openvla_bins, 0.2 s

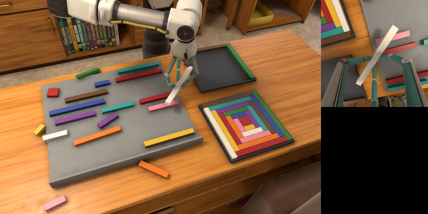R 71 -92 987, -4 63 78, -90 -35 24, 28, tips 0 -16 201, 19 12 199, -20 11 200. Base. Camera 776, 4 -63 -78

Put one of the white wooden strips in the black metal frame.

141 115 140 129 109 104 20 128 128 128 128 128 128 128 128 128 128 128 128
